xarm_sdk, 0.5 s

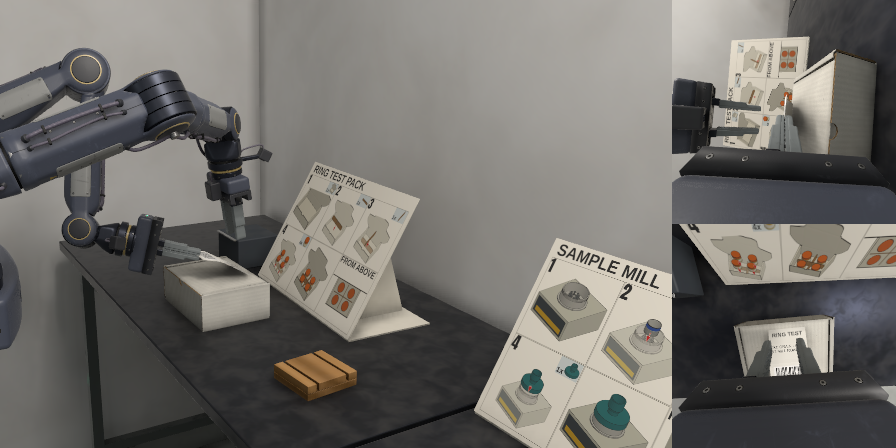R 613 -2 165, 14 0 -99, 0 -100 0, 35. L 520 -3 127, 88 -41 -23, -26 0 -97, 0. Base. Camera -20 -1374 587, 52 81 -26, 84 -54 2
right.set_servo_cartesian([612.6, -2.0, 164.6, -179.8, -8.2, -0.1])
right.set_gripper_position(267)
left.set_servo_cartesian([520.4, -2.8, 127.1, -103.6, -6.3, -113.7])
left.set_gripper_position(1)
base.move(0.0, 0.0, 0.0)

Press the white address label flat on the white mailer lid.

right.set_servo_cartesian([602.4, -2.8, 112.0, -180.2, -7.9, 0.4])
left.set_servo_cartesian([514.9, -3.4, 105.7, -103.6, -6.4, -113.7])
left.set_gripper_position(0)
base.move(0.0, 0.1, 0.0)
